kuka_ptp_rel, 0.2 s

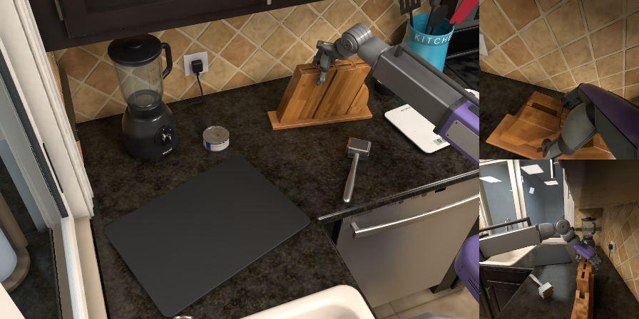R joints -20 100 204 -10 -63 44, 803 274 181, 5 29 -96, 96 -29 -4, 70, tips 15 5 122, 21 93 122, 4 87 123, -12 90 120, -28 100 99. Torso joints 665. Camera -325 940 1116, 66 -23 -72, -34 -94 0

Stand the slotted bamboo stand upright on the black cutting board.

GRIP(63.7)
SET_index({index_x 0.0, index_y -2.9, index_z 0.3})
SET_middle({middle_x 0.0, middle_y -3.0, middle_z 0.0})
SET_ring({ring_x 0.0, ring_y -2.3, ring_z 0.0})
